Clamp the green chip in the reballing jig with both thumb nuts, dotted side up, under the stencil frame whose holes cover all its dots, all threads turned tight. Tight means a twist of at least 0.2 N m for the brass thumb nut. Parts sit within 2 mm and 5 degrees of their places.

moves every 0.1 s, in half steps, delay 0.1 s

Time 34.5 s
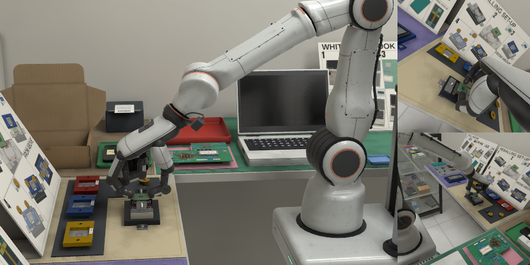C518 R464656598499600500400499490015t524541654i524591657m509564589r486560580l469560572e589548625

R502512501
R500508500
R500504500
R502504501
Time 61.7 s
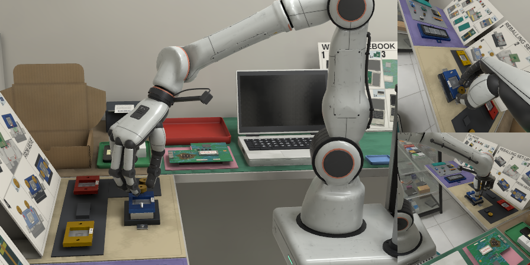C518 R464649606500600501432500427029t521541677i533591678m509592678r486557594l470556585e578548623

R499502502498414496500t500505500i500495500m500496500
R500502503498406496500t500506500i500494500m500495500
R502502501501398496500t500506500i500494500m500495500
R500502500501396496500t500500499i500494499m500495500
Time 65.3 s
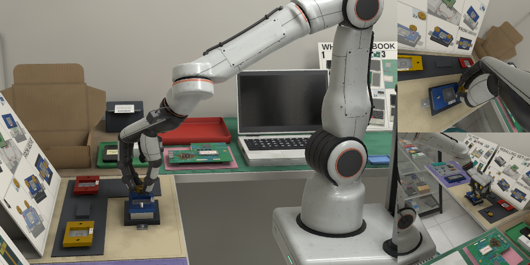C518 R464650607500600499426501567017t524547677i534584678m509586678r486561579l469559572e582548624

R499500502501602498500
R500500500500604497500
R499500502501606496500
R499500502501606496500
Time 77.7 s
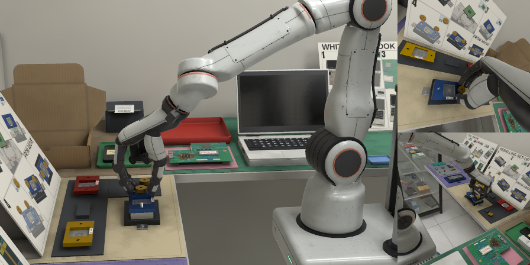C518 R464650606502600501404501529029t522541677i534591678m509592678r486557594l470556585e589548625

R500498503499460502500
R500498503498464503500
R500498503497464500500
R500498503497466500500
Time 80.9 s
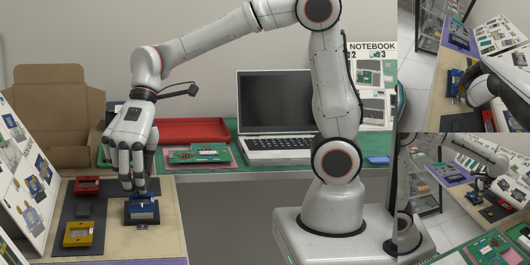C518 R463650607502600500459501409016t520546676i534584678m509583677r486558583l470558575e566549625

R503498500502568504500r499502498l500501498
R503498500502562504500
R503500500502554504500
R503500500500548503500r500502499
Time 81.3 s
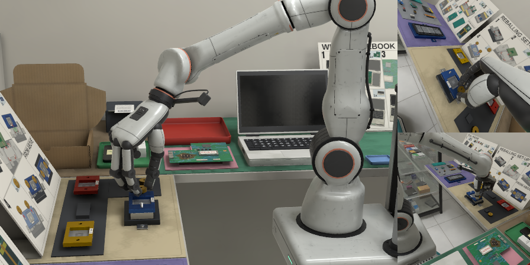C518 R463650607502600500418501443016t521546677i534584678m509583677r486559580l469559572e582548622

R503500500502544501500
R503500500502540501500
R501500498502536501500
R501500498502536501500
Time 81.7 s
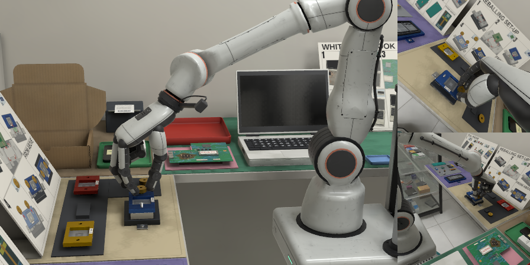C518 R463650607501600499404501474016t521546676i534584678m509583678r486561579l469559572e590548623

R501500498502536501500
R501500498502536501500
R501500498503536500500
R501500498503538500500
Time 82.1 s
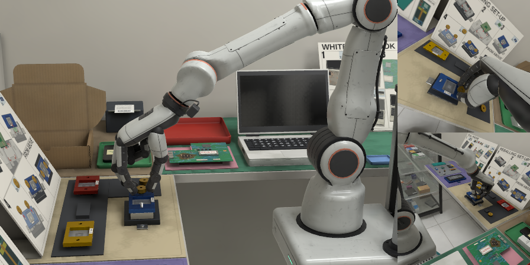C518 R463650607500600499400500501016t520546676i534584678m509583678r486561579l469559572e592549624

R501500498501544498500
R501500498501550498500
R500500500503560500500
R500500500503570500500
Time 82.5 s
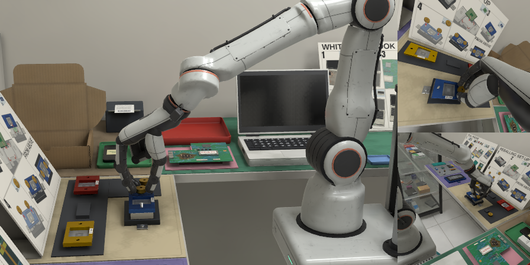C518 R464650607501600499406501533016t520546676i534584678m509584678r486561579l469559572e590548625

R500500500503580500500
R500500500501590498500
R500498500501598498500
R498500499501602498500
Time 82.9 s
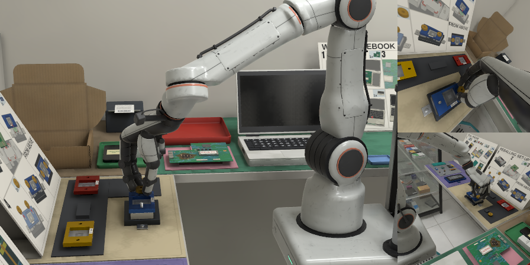C518 R464650607499600499440500580016t521546677i534584678m509583678r486561579l469559572e576548621

R498500499502604497500
R500500500501606496500
R499500502500604497500
R499500502500604497500
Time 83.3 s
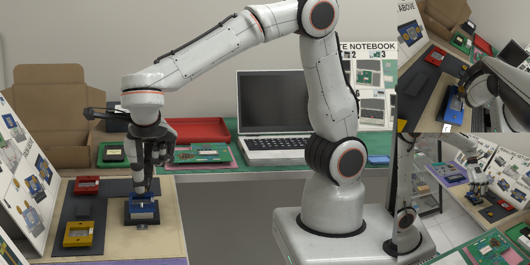C518 R464650607499600500515500599016t521546677i534584678m509583678r486561579l469559572e554552612

R499500502500604497500
R500500503498606499500
R502500501498604499500
R502498501498606499500
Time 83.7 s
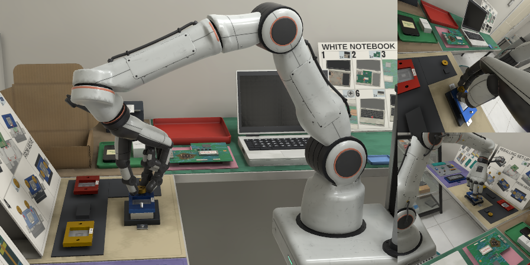C518 R463650607499600501580500559016t521546677i534584678m509584678r486561579l469559572e536560610

R502498501497604500500t502506499i499495499m500498499
R502498501497602500500t500501500i500499500m500499500
R502498501497584500500t500499500i500501500m500501500
R500498503496546502500t500499500i500502500m500502500
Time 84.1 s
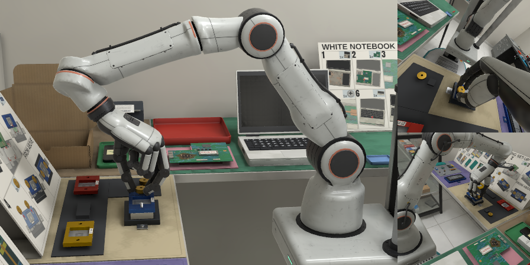C518 R463650607500600502599500485018t521545677i534584679m509584678r486561579l469559572e529563617

Rt500498500i500502500m500503500
Rt500498500i500502500m500503500
Rt500496500i499506499m500506500r500499502l500499502
R503498500498496499500t501498500r500497509l501497508
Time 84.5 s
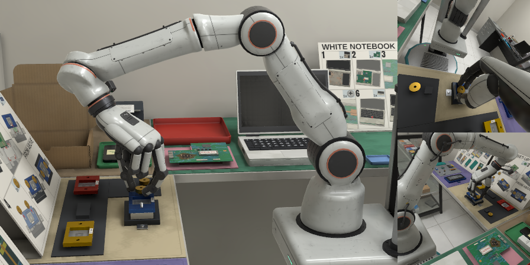C518 R463650607500600501594500465023t520543677i534587679m509587678r486561579l469559572e530562619

R503498500500466500500i500503500m500503500r500499507l500499506
R502498501500426500500r500499504l500499503
R503496500500404500500r500500503l501498504
R503498500503396500500
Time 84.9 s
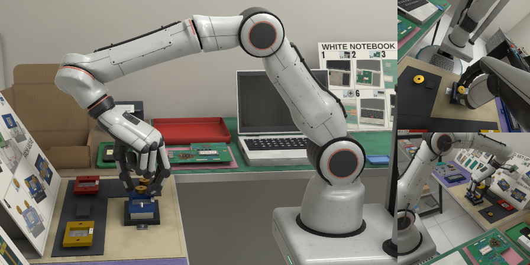C518 R463650607500600500600500492030t521541677i534592678m509592678r486559587l469557578e530563617

R501498498503396500500r500500503l501499504
R501498498503394500500r500500503
R502498501503394500500r500500503l500500502
R502498501503396500500r500499502
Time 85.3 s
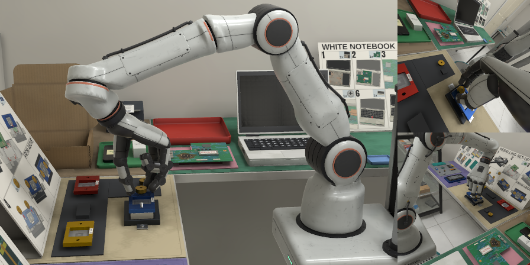C518 R463650607500600499576501565030t521541677i534592678m509592678r486558591l470555583e537559610

R502496501502396501500r500499502
R503496500502396501500
R503496500502398501500
R502498501500398503500
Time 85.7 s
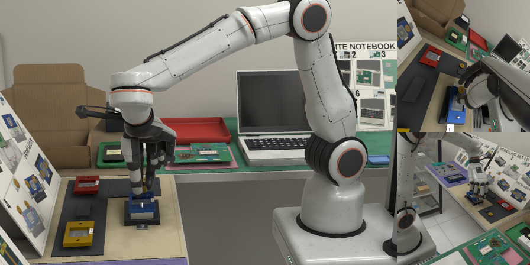C518 R463650607501600500507500600030t521541677i534592678m509592678r486557594l469555584e555551612

R502496501500398503500
R503496500500398503500
R503496500498406503500
R504498501498422503500
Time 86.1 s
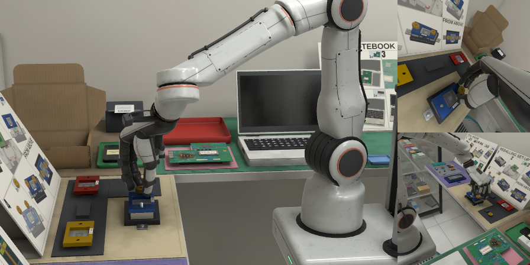C518 R463650607502600501435501576030t521541677i534592678m509592678r486557594l469555584e576548622

R503498502498430503500
R502498501498438503500
R502496501498448503500
R502496501498454503500
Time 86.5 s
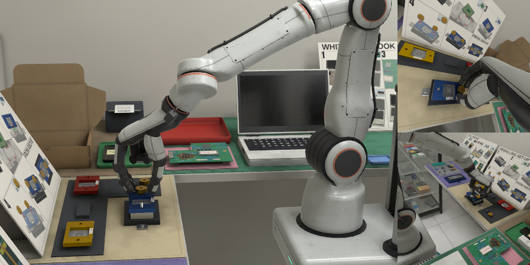C518 R464651606502600501405502531030t521541677i534592678m509592678r486557594l469555584e589548625

R500498503499458502500
R499498502499462502500
R499498502499464502500
R500498503497466500500
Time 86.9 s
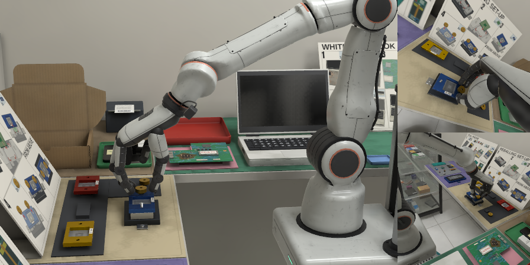C518 R464650606501600501400501499030t521541677i534592678m509592678r486557594l469555584e592549624

R500498503497464500500
R499498502497464500500
R499498502497462500500
R500500500497458500500
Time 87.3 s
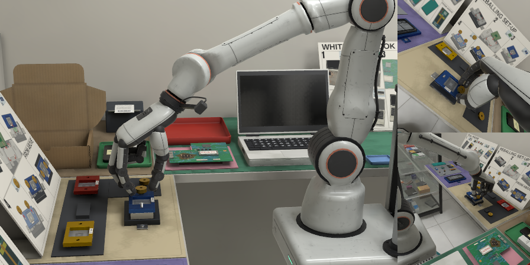C518 R464650607501600501404501472030t521541677i534592678m509592678r486557594l469555584e590548623

R500498500497454500500
R500498500497450500500
R499498502498444499500
R499500502498438499500
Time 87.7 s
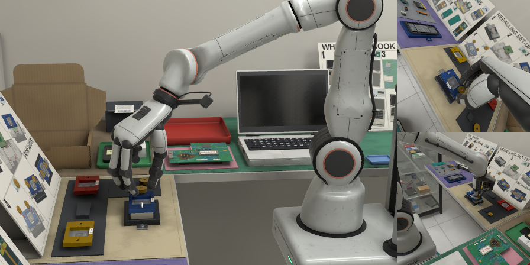C518 R464650607500600501420501441030t521541677i534592678m509592678r486557594l469555584e583548622

R500500503498428499500
R502500501498418499500t500502500i500499500
R499502502498410496500t500506500i500494500m500495500
R499502502499402494500
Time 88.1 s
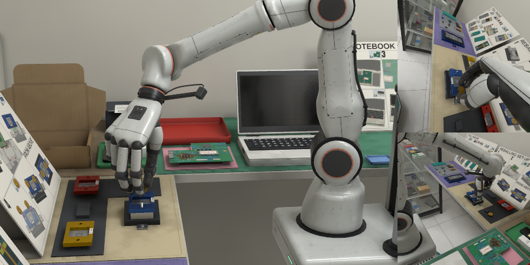C518 R464650607499600501462500408029t521541677i534591678m509592678r486557594l469555584e568548624

R499502502499398494500t500506500i500494500m500495500
R500502500501396496500t500500499i500494500m500495500
R498502499501424496500i500497500m500498500
R498502499499468494500t500507498i499497499m500498499r500500499
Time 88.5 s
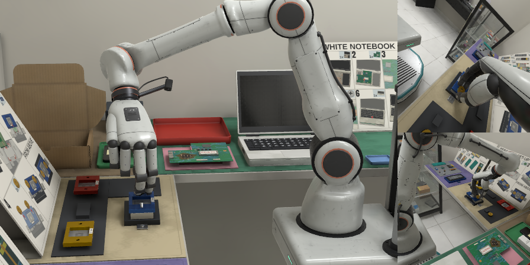C518 R464650607498600500536501407019t522545677i534585679m509586678r486557594l469555584e546554626

R500502500t500514497i499496498m500498498r500500496l501501497
R502502501500500497500t500517496i498494497m500496498l502501496
Rt501515496i499493497r500500496
Rr500500496l501501496
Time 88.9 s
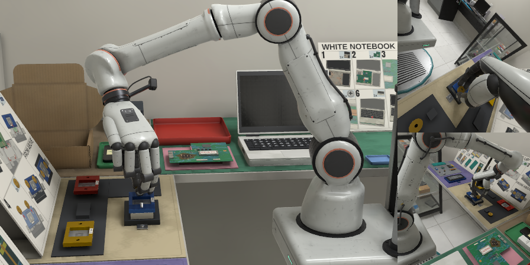C518 R463650607500600500550500413018t522546677i534585678m509585677r486557591l470556582e541556626

R501500498501528498500r500500496
R503500500501570498500i498493498r500501496l500501497
R504500498500596500500r500501496l500501497
R504500498500604503500
